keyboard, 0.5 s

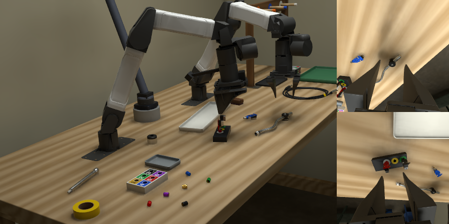R 138 449 1464, 12 99 2, 21 -4 98, 46. L 380 464 1624, -3 99 -11, 96 0 -29, 57. Camera 544, -2 29 96, 100 7 0

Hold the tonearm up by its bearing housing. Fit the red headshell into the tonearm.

R> d1 w1 L> a1 f19 s38 k2 e27 x5
